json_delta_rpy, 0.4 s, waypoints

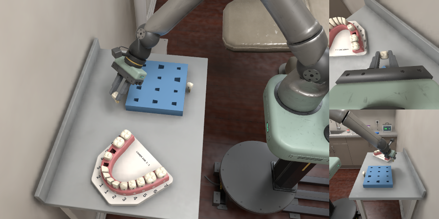R 668 104 113, 43 53 -73, 77 -64 0, 24. Base. Camera 428 694 904, 7 -57 -82, -99 -13 0

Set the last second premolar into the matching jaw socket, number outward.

{"arm": {"position": {"x": -19.7, "y": 159.6, "z": 19.5}, "rotation": {"roll": 1.5, "pitch": -0.6, "yaw": 14.7}, "grip": 0.19}, "base": {"forward": -0.1, "left": 0.0, "turn_left": 0.0}}
